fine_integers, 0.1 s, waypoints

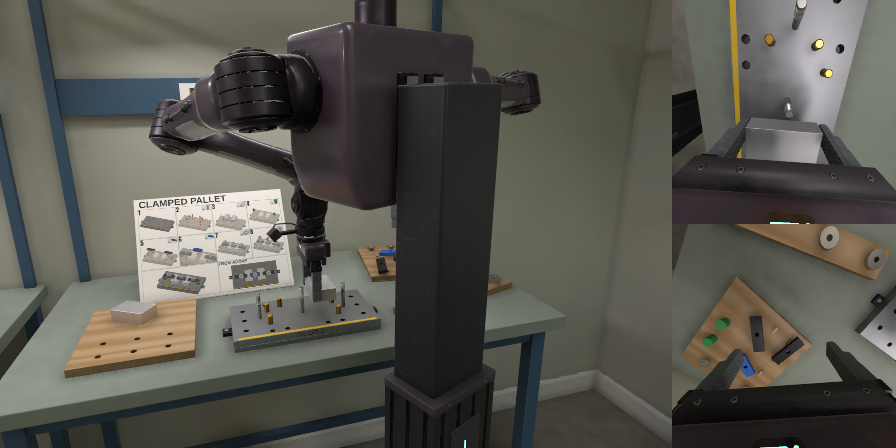R 333 -384 189, 0 0 -100, -28 96 0, 110. L 292 -18 92, 0 1 -100, 93 -38 0, 90. Base. Camera -537 547 525, 76 -59 -27, -62 -79 -2
33276,-38420,18871,4396,-31104,-19,11000,29190,-1819,9237,-26021,-17528,-85,8966,0,0,0

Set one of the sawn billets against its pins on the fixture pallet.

33277,-38375,18893,4377,-31053,-67,11000,29187,-1731,7875,-26058,-17538,-23,7968,49,25,6
